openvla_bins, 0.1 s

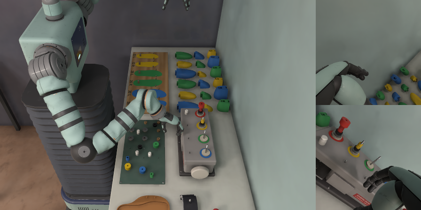R 57 109 1148, 1 72 70, 98 13 -14, 40, tips 12 13 105, 20 66 106, 6 65 106. L 75 -417 1183, 0 72 70, -100 -1 1, 81, tips 13 10 103, 18 -89 104, 3 -90 105. Base. Camera 1873, 0 -72 -70

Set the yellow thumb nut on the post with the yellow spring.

112 138 128 128 128 128 126 128 128 128 128 128 128 128 128 128 128 128 128 128 128 128 255 128 128 128 128 128 128 128 128 128 128 128 128
